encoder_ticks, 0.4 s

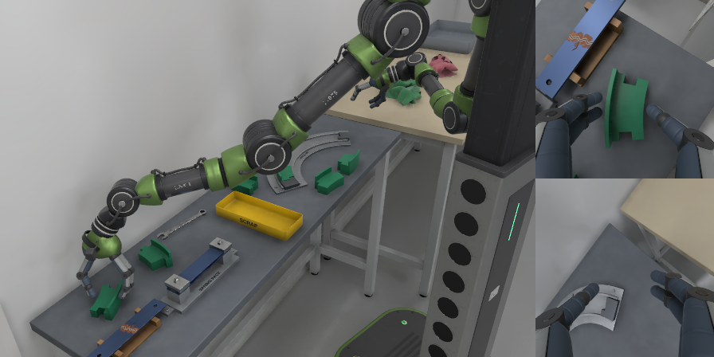R joints 30 2 102 66 -80 80, 580 -325 124, 59 13 -80, -35 -85 -40, 70, tips 0 -44 146, 12 43 146, -12 43 146. L joints 59 41 40 -14 -42 165, 367 839 38, -34 21 -92, 69 72 -9, 60, tips 0 39 145, 12 -38 147, -12 -38 147. Torso joints 710. Base. Camera -567 1112 880, 66 -55 -52, -65 -76 -3
2387,2073,3206,2794,1135,2957,70,0,-44,146,12,43,146,-12,43,146,2719,2511,2504,1886,1572,3929,60,0,39,145,12,-38,147,-12,-38,147,710,0,0,2048

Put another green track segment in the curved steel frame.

2387,2073,3205,2794,1135,2957,70,0,-44,146,12,43,147,-12,43,147,2720,2522,2463,1877,1603,3941,63,0,41,146,12,-39,147,-12,-39,147,710,0,0,2048
